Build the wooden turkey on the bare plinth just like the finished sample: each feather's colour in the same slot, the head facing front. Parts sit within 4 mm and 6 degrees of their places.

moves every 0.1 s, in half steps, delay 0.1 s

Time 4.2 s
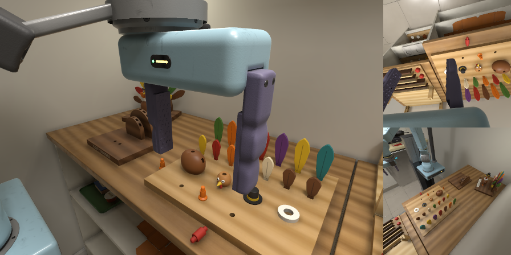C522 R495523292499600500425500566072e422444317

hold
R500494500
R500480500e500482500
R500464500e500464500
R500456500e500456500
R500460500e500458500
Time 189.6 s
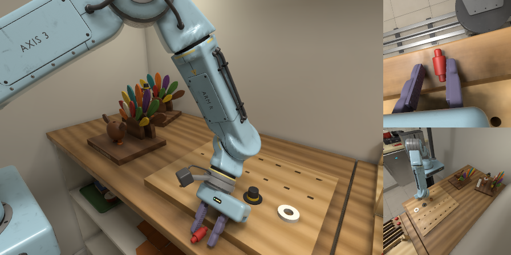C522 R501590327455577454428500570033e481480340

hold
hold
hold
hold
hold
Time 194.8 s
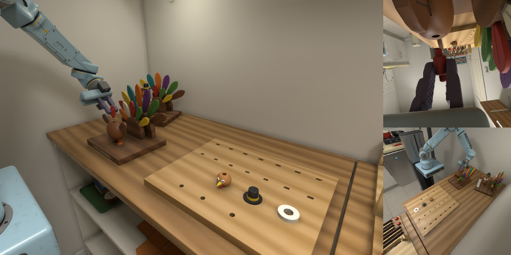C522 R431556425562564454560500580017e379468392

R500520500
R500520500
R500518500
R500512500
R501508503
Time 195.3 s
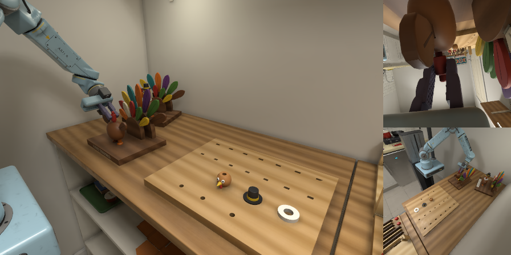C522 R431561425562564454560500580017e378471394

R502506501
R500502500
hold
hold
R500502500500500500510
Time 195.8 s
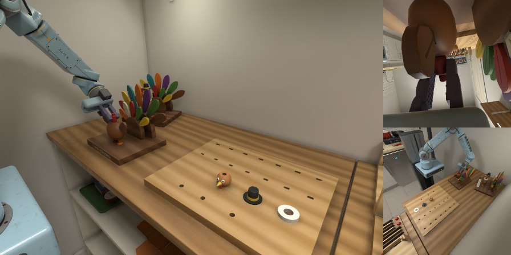C522 R431562425562564454560500580017e379472395

hold
hold
hold
R499498502
R493490508
R487482515
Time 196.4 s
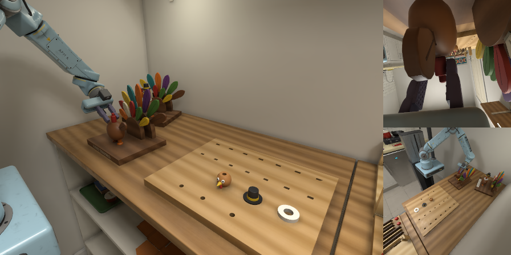C522 R431563425562564454560500580027e378472395

R479468520
R483458518500500500529
R512456495502500504500
R546466471503500506500
R572478451507498508500
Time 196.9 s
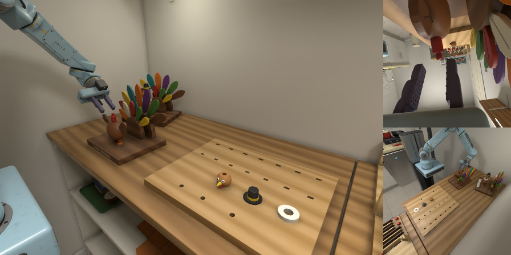C522 R429554428561565455560500580038e378468391

R578488443509496512500
R583496439510496515500
R587500439510496515500
R585504440510496515500
R584504442510496515500e568470465
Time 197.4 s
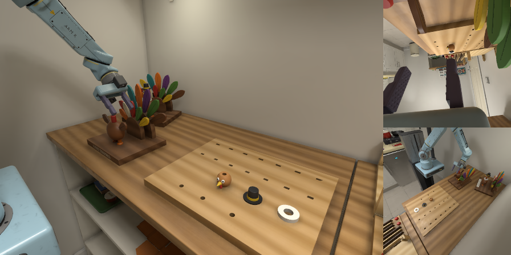C522 R449551415555574461558500582056e392455382

R586506438510496515500e571474464
R583510439510496515500e567480467
R583512439510496515500e569486468
R585510440510496515500e572490467
R584512442508498514500e575494465
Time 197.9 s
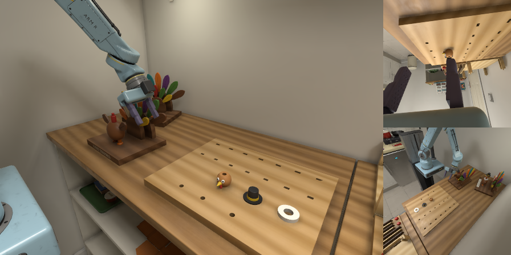C522 R474553396544585471554500584056e411449373

R585512440508498514500
R585514440510496515500
R582514441510496515500
R582516441508496514500
R583518439508496514500
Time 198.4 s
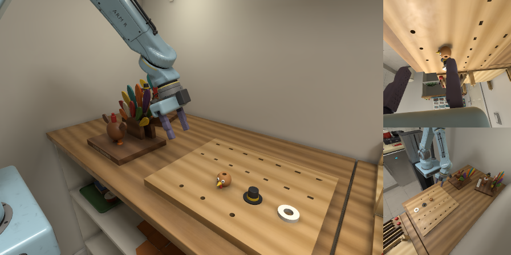C522 R497557380532593480552500586056e433449362

R582518441510496515500
R582518441509496517500
R583520439507496516500
R582522441508496514500
R580522440510496515500
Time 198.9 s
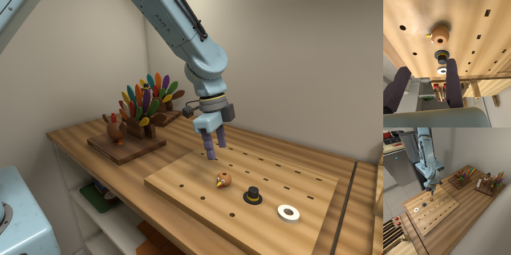C522 R520562364519598489549501587056e456455346

R582524441509496517500e578550432
R582528441507496516500
R578532443508496514500
R575540446506496513500
R567548451504498509500
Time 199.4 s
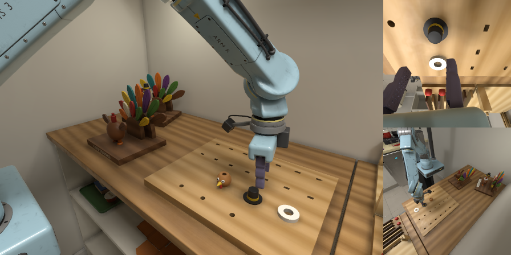C522 R543569348504600498545500589056e477470330

R542548471502500504500
R521542484
R506526497
R503516499
hold
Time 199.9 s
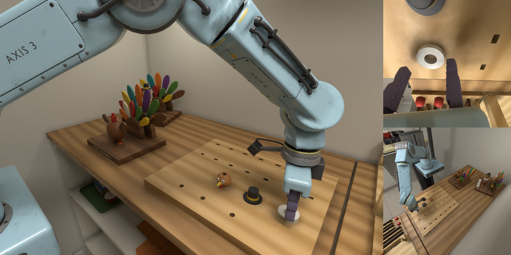C522 R553580340500600500544500590056e486484325

hold
hold
hold
R499508502
R499516502
R497518498
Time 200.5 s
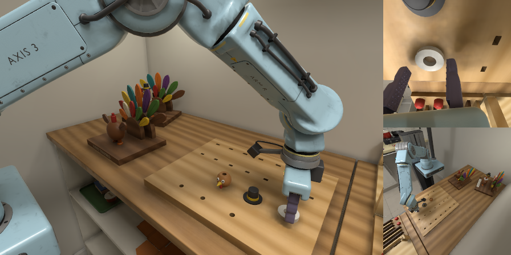C522 R553582340500600500545500590056e487485325

R495514493
R497510494
R499508497
R498504499
hold
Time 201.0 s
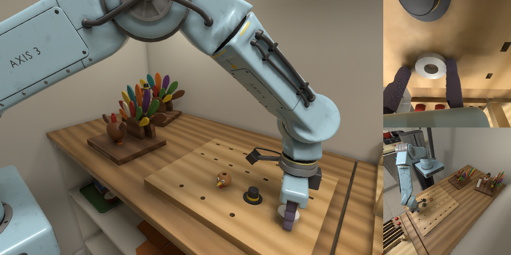C522 R552585339500600500545500590056e487486325

hold
R500500500502498501460
R500500500502498501460
R500500500500500500460
R500500500500500500460
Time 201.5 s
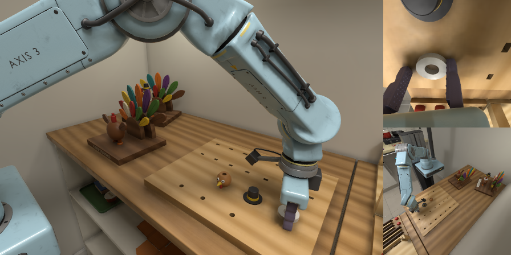C522 R552585339500600501544500590054e487486324

R500500500500500500460
hold
hold
hold
R500486500
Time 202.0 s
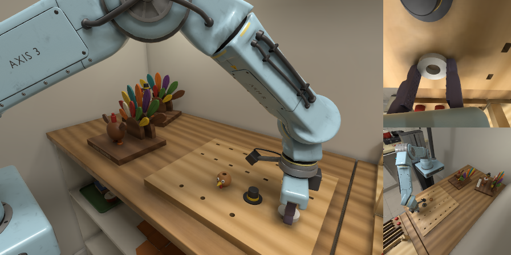C522 R552585339500600501544500590038e487486324

R496468502
R479450513
R459442527
R439446543
R424458556e452436523
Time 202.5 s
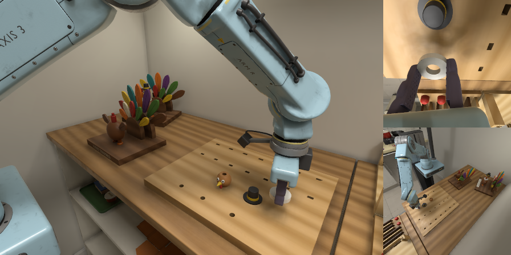C522 R548576342500600501544499590038e482477326

R417468561499502502500e451442525
R417474561
R416476563
R416478563
R417480561
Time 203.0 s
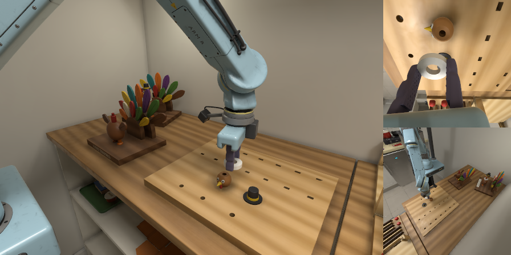C522 R523566360500600500545500589038e468461334

R415480564
R414480566500500500500
R416484563
R416484563
R416484563
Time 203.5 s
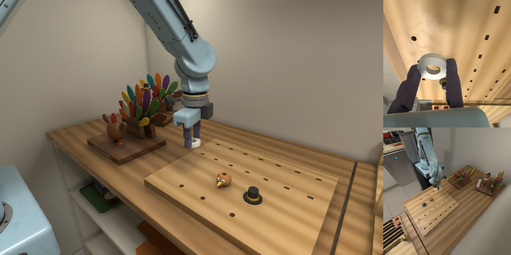C522 R500561378500600500545500589038e454452343

R416484563e454482524
R415484564e455484523
R416484563e454486524
R413486563e453488526
R416486563e455490527
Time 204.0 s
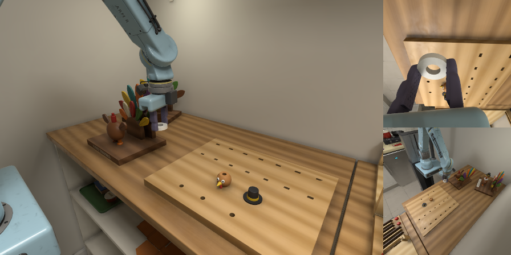C522 R476556395500600500545501589038e440447351

R415486564e456492528
R416488563500502500500e459496527
R416488563
R414488566
R416490563
